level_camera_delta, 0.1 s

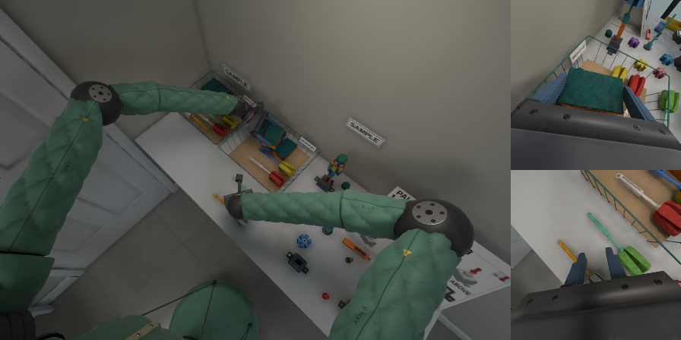R -94 929 303, -12 87 47, 97 -1 26, 36. L 53 899 579, 76 55 -35, -42 0 -91, 101. Base. Camera 1040, -3 91 41, 100 3 0

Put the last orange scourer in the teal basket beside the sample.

R490502484499480501500 L535505491500519500490 B500500500
